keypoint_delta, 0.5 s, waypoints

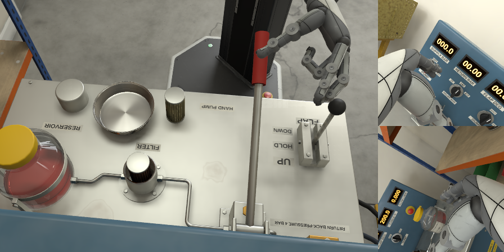R -381 534 747, 53 6 -84, -83 25 -50, 104, tips 9 -10 133, 25 112 135, 7 113 135, -11 113 131. L 170 467 375, -70 36 -62, -66 -1 75, 104, tips 9 10 133, 26 -112 135, 6 -113 135, -11 -43 72. Camera 1612, 1 86 50, 100 -1 0

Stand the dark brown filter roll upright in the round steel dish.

R500500499501500501501500501 L414566410514546563487569544t500500500i500500500r500500500
